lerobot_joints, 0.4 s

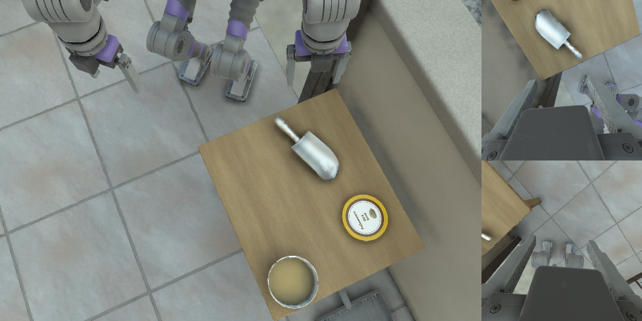R joints -21 16 102 -4 79 21, 443 4 312, 0 0 -100, 0 -100 0, 80. L joints 25 -3 115 0 78 -2, 294 355 288, -1 9 -100, 38 -92 -9, 78. Torso joints 129. Camera 673 343 975, -24 -9 -97, -35 93 0
{"right_j1.pos": -20.8, "right_j2.pos": 16.3, "right_j3.pos": 102.2, "right_j4.pos": -4.3, "right_j5.pos": 78.8, "right_j6.pos": 21.2, "right_grip.pos": 100, "left_j1.pos": 25.2, "left_j2.pos": -2.7, "left_j3.pos": 115.5, "left_j4.pos": 0.2, "left_j5.pos": 77.6, "left_j6.pos": -2.3, "left_grip.pos": 97, "t1.pos": 128.8}

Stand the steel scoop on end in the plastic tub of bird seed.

{"right_j1.pos": -20.8, "right_j2.pos": 16.3, "right_j3.pos": 102.2, "right_j4.pos": -4.3, "right_j5.pos": 78.8, "right_j6.pos": 21.2, "right_grip.pos": 100, "left_j1.pos": 20.4, "left_j2.pos": 11.4, "left_j3.pos": 131.5, "left_j4.pos": -4.7, "left_j5.pos": 78.2, "left_j6.pos": 20.4, "left_grip.pos": 67, "t1.pos": 128.8}
